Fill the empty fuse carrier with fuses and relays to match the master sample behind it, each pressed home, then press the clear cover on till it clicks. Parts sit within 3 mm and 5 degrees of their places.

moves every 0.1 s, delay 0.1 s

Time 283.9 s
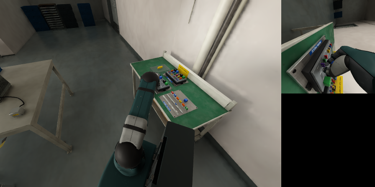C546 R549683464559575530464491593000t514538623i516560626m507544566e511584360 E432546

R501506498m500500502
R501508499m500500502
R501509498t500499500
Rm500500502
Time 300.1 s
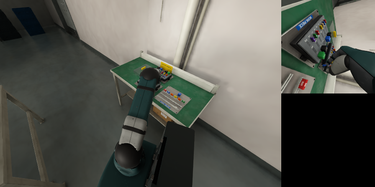C546 R549674462560576526461499592000t516540624i517556626m506545563e511577357 E432546

B448496556
R500500500 B452497552
B456497545
B460498541
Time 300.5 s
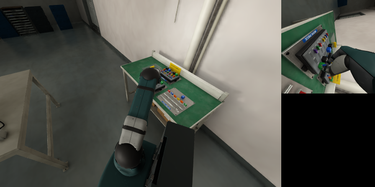C546 R549674462560576526461499592000t516540624i517556626m506545563e511577357 E432546

R500500500 B466498535
B471498529
B476499522
R501500500 B482499514
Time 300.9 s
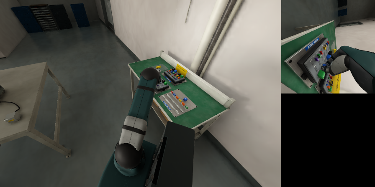C546 R549674462560576526461500592000t516540624i517556626m506545563e511577357 E432546

B488499510
B493499507
hold
hold
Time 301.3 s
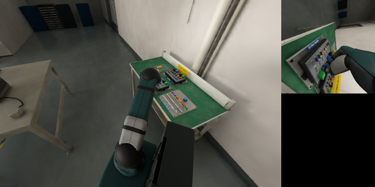C546 R549674462560576526461500592000t516540624i517556626m506545563e511577357 E432546

hold
R499510500502500500500 B500500500
R499520501505501500500
R499521501505501500500
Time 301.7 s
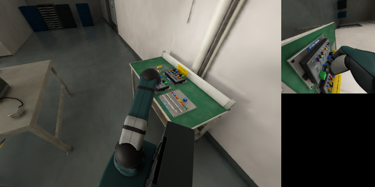C546 R549678462560575528462496592000t516540624i517556626m506545563e511580358 E432546

R498517501503500499500
R499509500502500499500
hold
hold
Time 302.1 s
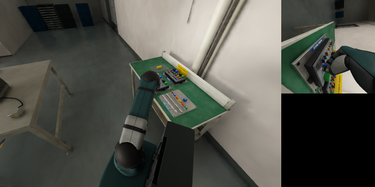C546 R549683462560574530462493592000t516540624i517556626m506545563e512583359 E432546

hold
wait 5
R499501500500499499500
R498502500
R498503500500499499500t501509497i501490496
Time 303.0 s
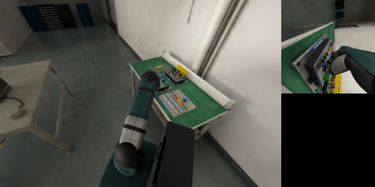C546 R549683462561573531461494592000t516540624i517556626m506545563e511583359 E432546

hold
R499502500
R500502500
R500502500
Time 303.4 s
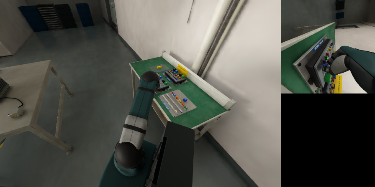C546 R549684462561573531461494592000t516540624i516556625m506545563e511584360 E432546

hold
R500502500
R501503500
hold
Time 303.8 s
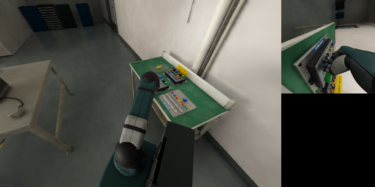C546 R549684463561573531461494592000t515540624i516556625m506545563e512584360 E432546

hold
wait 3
Rt502514495i502485494m500500501
Rt503521491i504478490
R500503499t503522491
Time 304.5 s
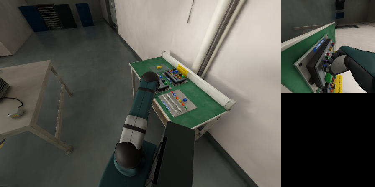C546 R549685463561573531461494592000t515540624i516555625m506545563e512584360 E432546

R501505499t504522491i504477490m500500499
R501506498
R501506498
R501507498
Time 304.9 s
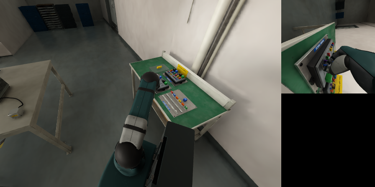C546 R549685462561572531461494592000t515542624i517556626m507545563e512585360 E432546

R501506498499500500500t504519492
hold
hold
hold
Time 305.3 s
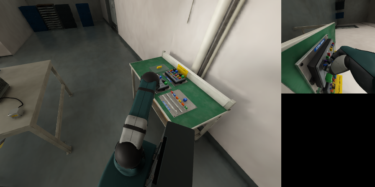C546 R549685462562572532461494592000t515543624i517557626m507545563e512585360 E432546

R502507498t505520491i504473487
R502509497t505521491
R502510496
R502511496
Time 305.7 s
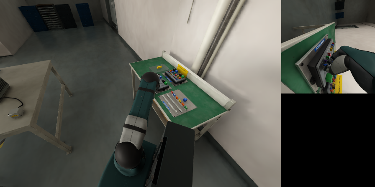C546 R549686462562572532461493592000t514543624i516557626m507545563e512585361 E432546

R503512496
R503512496
R503511496t503523490i505474488
hold
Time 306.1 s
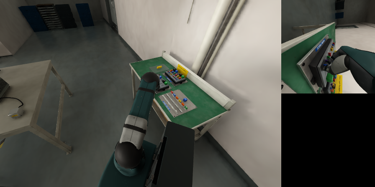C546 R549686462562572532461493592000t514543624i516557626m507545563e512586361 E432546

hold
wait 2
R501505498t502512496i503486495
R500500500t500499500i500499500
R500500500t500498500i500502500
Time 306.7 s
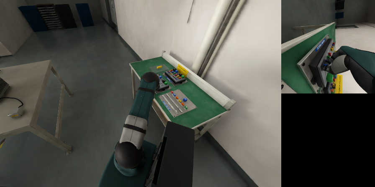C546 R549686462561572532461494592000t514542624i516558626m507545563e512585360 E432546

R500500499t500496500i499504500
R500497500
R501494500
R501493499i500502500
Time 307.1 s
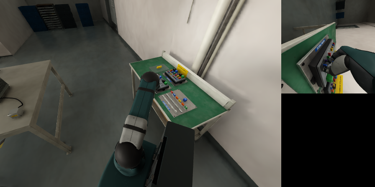C546 R549685462561573531461494592000t514539624i515561626m507545563e511584360 E432546

R501493497t500497500i500499499m500500502
R502496496i500498499m500499507
R503499496t501497500m500499505
R502502497i500498500m500499507
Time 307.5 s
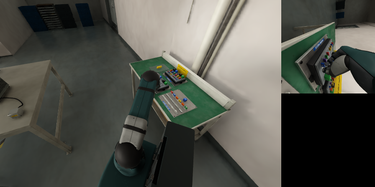C546 R549683460562573531461494592001t514536624i516560625m507544568e512582359 E432546

R501505498500500500500m500500505
R501507498t500499500m500500505
R501508498
R501508498
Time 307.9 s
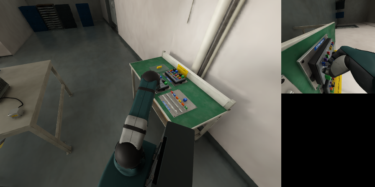C546 R550684460562572531461494592002t515535624i515560626m507544573e512583359 E432546

Ri500498499
Ri500497499
R501507499
Ri501496499
hold
Ri501496499
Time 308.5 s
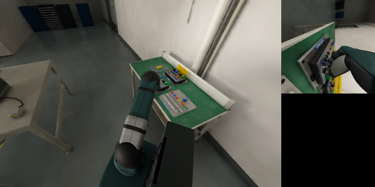C546 R550684460562572531461493592002t515535624i515561626m507544574e512583359 E432546

R500502499i501496499
R499497500i501495499
R499497500
hold
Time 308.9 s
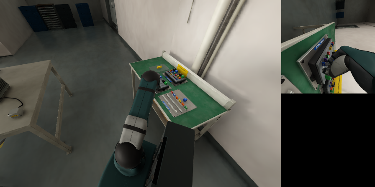C546 R549683460562572531461494592001t515535624i516559625m507544574e512582359 E432546

hold
hold
R501492499
R501484497t500495500i499503500
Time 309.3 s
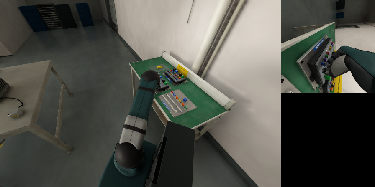C546 R549683460562573531461495592001t515535624i516558625m507544574e512581358 E432546

R503480490499501500500i499506500
R505481483498501500500t500495500i499507500m500500501
R506487479496501500500i499505500
R506493479495501500500
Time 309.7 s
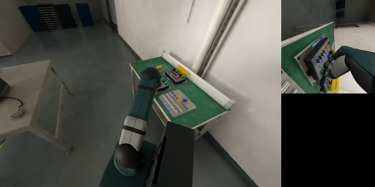C546 R551675454562573529462496592008t515530624i515562625m507544574e512572354 E432546

R504497487496501500500
hold
hold
hold
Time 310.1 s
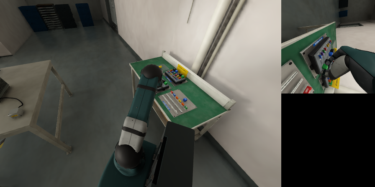C546 R552674450562574525462500593010t515529624i515564625m507544575e512570352 E432546

R501500499500500500500
hold
R500500500 B501500499
B505500496
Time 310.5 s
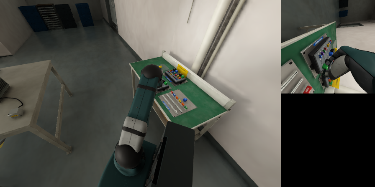C546 R552674449562574525463500593010t515529624i515564625m507544575e512570352 E432546

B510500491
B515500486
B519500482
B524499477
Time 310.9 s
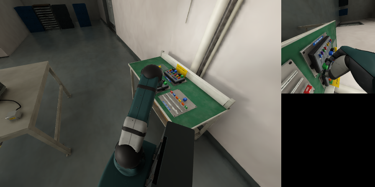C546 R552674450562574525462500593010t515529624i515564625m507544575e511570352 E432546

R501500500 B530499472
B534499470
B538499466
B543499460
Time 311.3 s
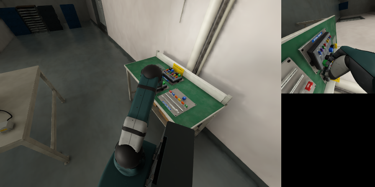C546 R552674450562574525463500593010t515529624i515564625m507544575e511570353 E432546

B547498456
B551498452
R501500500 B554498450
B557497447
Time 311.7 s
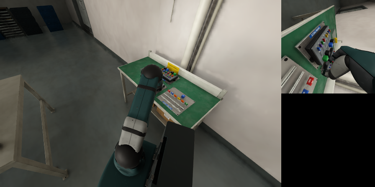C546 R552674450562574525463500593010t515529624i515564625m507544575e510570353 E432546

B560497443
B564497442
B566496439
B568496436
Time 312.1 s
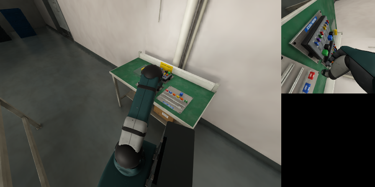C546 R552674450562574525463500593010t515529624i515564625m507544575e511570353 E432546

B569496436
B571495434
B572495433
B573495434
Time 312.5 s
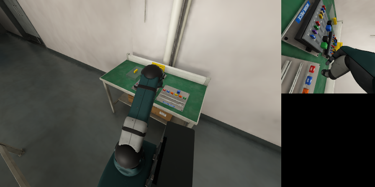C546 R553674450562574525463500593010t515529624i515564625m507544575e510570354 E432546

B573495433
B573495433
B572495434
B572495434
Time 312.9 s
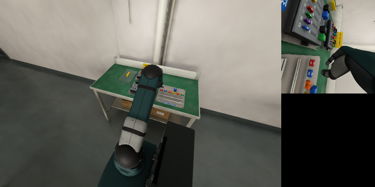C546 R553674450562574525463500593010t515529624i515564625m507544575e511570353 E432546

B572495435
B570495436
B568495437
B566496440
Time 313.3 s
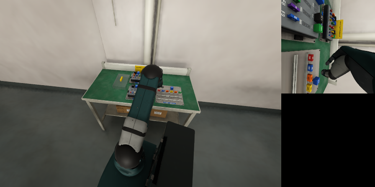C546 R553674450562574525463500593010t515529624i515564625m507544575e511570353 E432546

B563496443
B561496444
B558496448
B555497452
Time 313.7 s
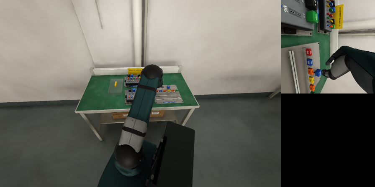C546 R553674450562574525463500593010t515529624i515564625m507544575e511570353 E432546

B551497456
B547497459
B543498463
R500500500 B539498468
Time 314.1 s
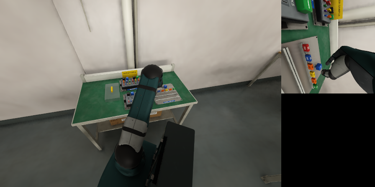C546 R553674450562574525463500593010t515529624i515564625m507544575e511570353 E432546

B535499471
B530499476
B525499481
B521499485
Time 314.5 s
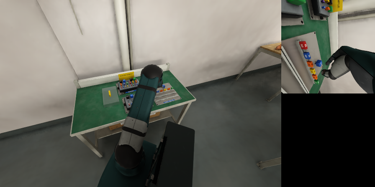C546 R553674449562574525463501593010t515529624i515564625m507544575e512570352 E432546

R499500500 B516500489
B511500493
B506500495
hold
